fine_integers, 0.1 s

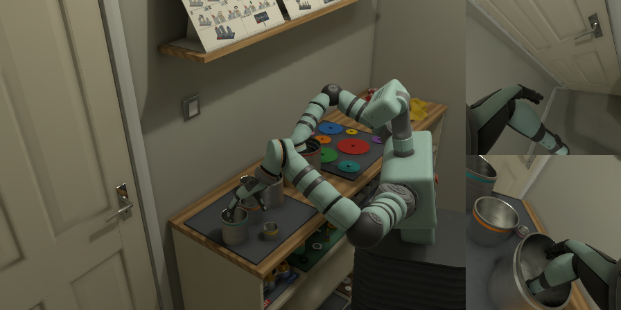R 556 -81 106, 0 0 -100, 100 -1 0, 80, tips 22 -1 106, 18 94 102, 4 89 107. L 472 467 365, 0 0 -100, -80 -61 0, 81, tips 13 10 103, 18 -89 104, 3 -90 105. Base. Camera 119 1462 1168, 31 -81 -50, -94 -33 -6
55639,-8054,10612,22293,22090,-40,8003,2212,-108,10594,1817,9422,10207,404,8888,10747,47213,46680,36465,28125,-13947,27,8060,1271,1032,10331,1783,-8904,10426,344,-8953,10525,0,0,0

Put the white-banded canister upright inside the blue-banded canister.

55724,-8093,11059,22302,22098,-31,8060,2854,-2510,9594,1969,10389,9698,253,10736,9996,47227,46656,36467,28127,-13950,13,8060,1270,1032,10331,1784,-8904,10426,344,-8953,10525,1,-8,0
